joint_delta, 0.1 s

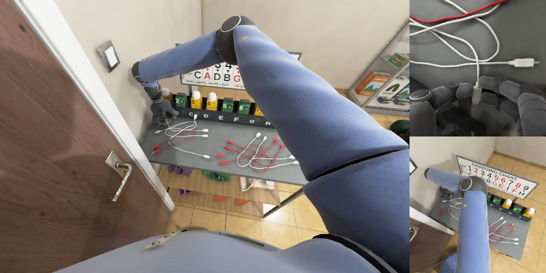R joints 95 -13 -119 67 -68 13 58, 786 258 8, 4 -8 -100, -40 91 -9, 9, tips 0 -18 159, 15 10 160, -15 16 160. Torso joints 700. Base. Camera 133 2 709, 62 2 -79, 3 -100 0

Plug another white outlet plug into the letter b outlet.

R500499500499499501499497t500502499i500499499m500499500 B500500500
